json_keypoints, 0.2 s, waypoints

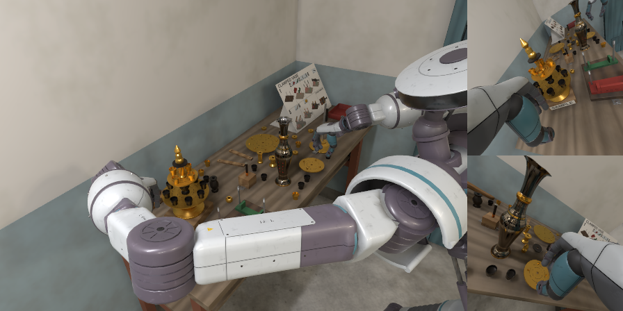R 619 -276 153, 10 -2 -99, 99 -4 10, 36, tips 21 30 153, 30 86 154, 6 86 154. L 744 499 204, 0 0 -100, -64 76 0, 43, tips 21 -26 153, 30 -89 155, 5 -90 155. Base. Camera -140 765 983, 67 -49 -56, -62 -78 -7
{"right": {"points": [606.5, -273.6, 272.6, 591.2, -274.5, 150.4, 646.6, -276.9, 156.2], "thumb": [21.2, 29.8, 153.4], "index": [29.7, 86.1, 154.4], "middle": [5.7, 85.9, 154.2]}, "left": {"points": [744.7, 499.5, 323.5, 723.9, 523.5, 203.6, 764.6, 475.2, 203.5], "thumb": [21.1, -25.8, 153.1], "index": [30.0, -89.2, 155.0], "middle": [5.4, -89.5, 154.7]}, "base": [0.0, 0.0, 0.000]}

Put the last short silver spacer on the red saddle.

{"right": {"points": [621.4, -327.3, 268.3, 606.1, -326.9, 146.1, 661.4, -333.4, 151.9], "thumb": [21.4, 30.1, 153.4], "index": [29.5, 85.3, 154.3], "middle": [5.7, 86.5, 154.2]}, "left": {"points": [744.8, 499.6, 323.1, 723.8, 523.7, 203.2, 764.7, 475.3, 203.0], "thumb": [21.2, -25.5, 153.1], "index": [30.1, -89.2, 155.0], "middle": [5.4, -89.5, 154.8]}, "base": [-0.1, 0.0, 0.000]}
